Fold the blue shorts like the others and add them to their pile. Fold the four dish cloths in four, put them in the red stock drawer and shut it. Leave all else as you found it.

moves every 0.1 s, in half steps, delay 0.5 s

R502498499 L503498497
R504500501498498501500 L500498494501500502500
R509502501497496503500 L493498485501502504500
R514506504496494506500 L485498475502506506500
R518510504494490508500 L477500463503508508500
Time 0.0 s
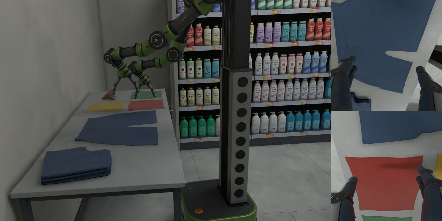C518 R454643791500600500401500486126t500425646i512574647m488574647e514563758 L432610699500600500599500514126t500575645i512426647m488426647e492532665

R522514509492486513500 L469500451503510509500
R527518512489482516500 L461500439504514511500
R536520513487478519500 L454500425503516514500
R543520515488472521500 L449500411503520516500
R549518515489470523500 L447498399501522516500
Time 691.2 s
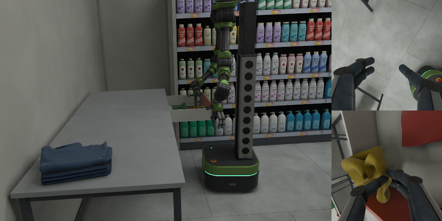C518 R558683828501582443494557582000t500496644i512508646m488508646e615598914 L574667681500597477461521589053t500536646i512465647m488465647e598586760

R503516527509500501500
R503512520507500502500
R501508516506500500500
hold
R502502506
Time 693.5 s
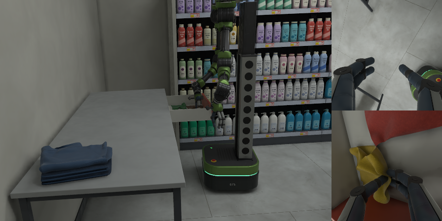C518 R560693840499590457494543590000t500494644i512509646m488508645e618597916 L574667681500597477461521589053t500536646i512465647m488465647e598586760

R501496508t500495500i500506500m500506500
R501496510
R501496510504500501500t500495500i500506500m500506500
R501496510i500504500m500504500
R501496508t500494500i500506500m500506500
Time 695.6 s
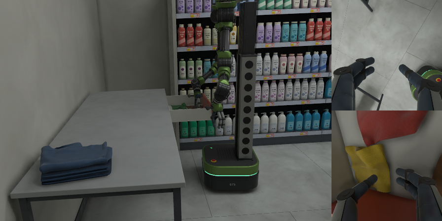C518 R560690847499593462494538592040t500471646i512528647m488528647e623597918 L574667681500597477461521589053t500536646i512465647m488465647e598586760

R486466477515500501500t500506499i500495499m500495499
R481470468516500499500t500502500i500498500m500497500
R477472461516500497500t500504500i500496500m500496500
R475478456516500497500t500503501m500497501
R474482454516500497500i500496501m500496501
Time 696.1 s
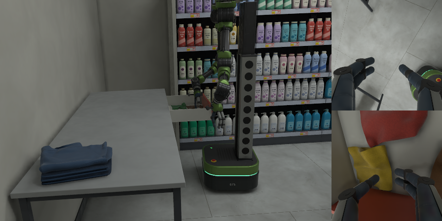C518 R559686846499595468493532595032t500475645i512525646m488524646e623597919 L574667681500597477461521589053t500536646i512465647m488465647e598586760

R477490455516500497500t500504500i500496500m500495500
R477496457515500499500t500504500i500495500m500494500
R482506464513500500500t500502500i500497500m500498500
R488514470511500501500t500508497i500494498m500494498
R493518479508500499500t500501500i500498500m500499500
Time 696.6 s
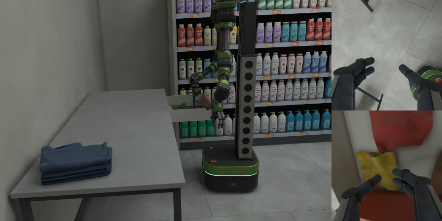C518 R554681838500598479494521598021t500481645i512519646m488519647e617597916 L574667681500597477461521589053t500536646i512465647m488465647e598586760

R495518485t500505498i500496498m500495498
R497514492t500508497i500493498m500492497
R499512498t500500501i500499500m500499500
R500512500t500502500i500498500m500498500
R501514502t500494503i500504502m500505502
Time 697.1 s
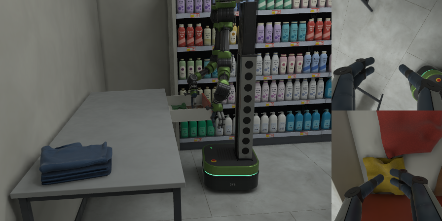C518 R551682831501599489494512599008t500488644i512513646m488512646e609597909 L574667681500597477461521589053t500536646i512465647m488465647e598586760

R501518502
R503522501
R503524501
R503526501t500499500
R503524501501500502500
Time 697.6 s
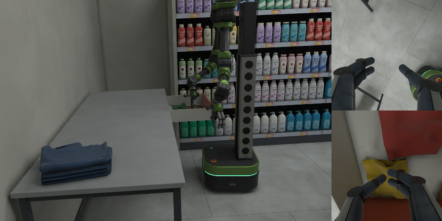C518 R550685830501599489494511599002t500490644i512510645m488509645e607597907 L574667681500597477461521589053t500536646i512465647m488465647e598586760

R501524502
R501522502
R501518502
R503516501
R503512501
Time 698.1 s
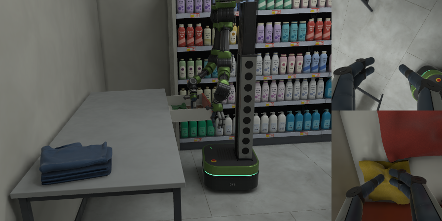C518 R550691830501599489494511599009t500486645i512513646m488513646e605596905 L574667681500597477461521589053t500536646i512465647m488465647e598586760

hold
hold
R503492501
R503484501
R501472502m500501501
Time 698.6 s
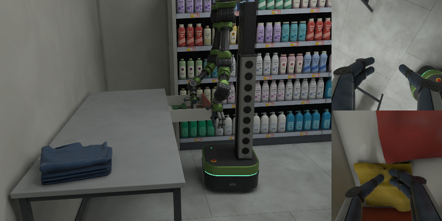C518 R550695830500599490494510599009t500486645i512513646m488513646e603596903 L574667681500597477461521589053t500536646i512465647m488465647e598586760

R501460502
R504450505
R504442507
R507438515
R510438522
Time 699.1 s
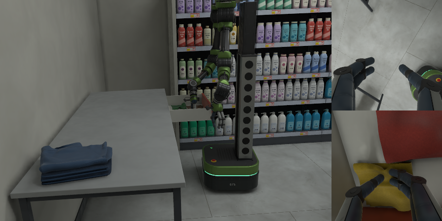C518 R550693830500599490494510599010t500486645i512513646m488513646e604596904 L574667681500597477461521589053t500536646i512465647m488465647e598586760

R511444528
R512452530
R511464526
R509474520
R506484513
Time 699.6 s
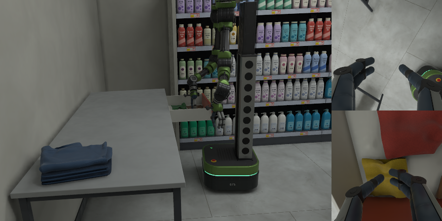C518 R551682832500599490494510599010t500486645i512513646m488514647e609597909 L574667681500597477461521589053t500536646i512465647m488465647e598586760

hold
hold
hold
R496498514
R489500525t500499500i500501500
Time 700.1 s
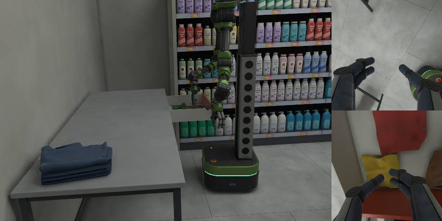C518 R552674836500599490494510599010t500486645i512513646m488514647e614598914 L574667681500597477461521589053t500536646i512465647m488465647e598586760

R480500542503498501500
R472500556503496503500t500498500i500502500m500502499
R463502573504494505500
R457502586504494505500t500498500i500502500m500503500
R453504594504494507500i500502500m500502500
R451506599506494506500t500497500i500503500m500502500
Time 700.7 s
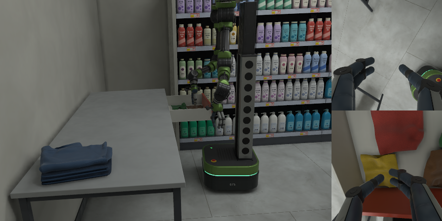C518 R551674839500599490494510599011t500486645i512513646m488514647e615598914 L574667681500597477461521589053t500536646i512465647m488465647e598586760

R453508598506494506500t500498500i500502500
R453512598506492506500t500497500i500503500m500503500
R455518597509492508500m500502500
R456522595509490508500t500498500i500502500m500502500
R461526585509492508500
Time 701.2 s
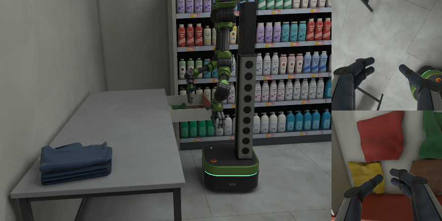C518 R543675854497600492489508599015t500483645i512516646m488516647e616597915 L574667681500597477461521589053t500536646i512465647m488465647e598586760

R466526575506492506500t500499500i500501500m500501500
R473522559506494506500m500501500
R481518544
R490514527503498503500
R496512514
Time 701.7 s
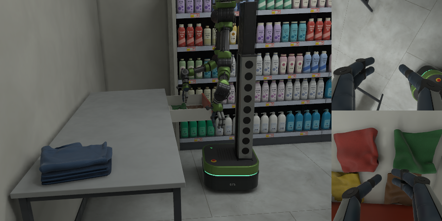C518 R533678874493600496484502599022t500480646i512519646m488519646e613597914 L574667681500597477461521589053t500536646i512465647m488465647e598586760

R499512504
R501516502
R501522502
R501526502
R503528501
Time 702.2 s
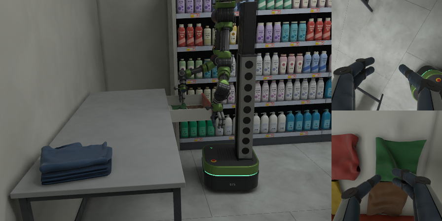C518 R528682884490599499480499598023t500479646i512520647m488520646e610597914 L574667681500597477461521589053t500536646i512465647m488465647e598586760

R503528501
R503530501
R503528501
R503526501
R501522502
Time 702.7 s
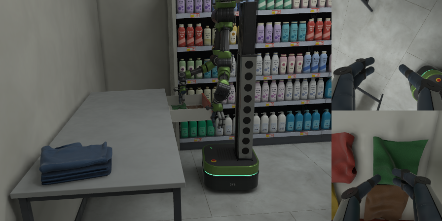C518 R528687884490599500480498598023t500479646i512520647m488520646e608597913 L574667681500597477461521589053t500536646i512465647m488465647e598586760

R501518502
R503514501
hold
R500502500
R500492500
